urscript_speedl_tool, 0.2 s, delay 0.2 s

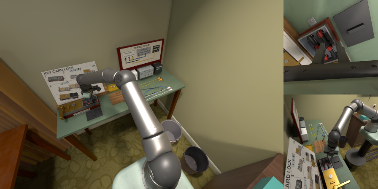R -407 656 571, -11 99 7, 8 8 -99, 26. Camera 1531, 0 72 70, 100 0 0

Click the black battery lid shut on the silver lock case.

speedl(in_tool([0.015, 0.058, -0.012, 0.14, -0.13, 0.66]), a=5)
rq_move(185)
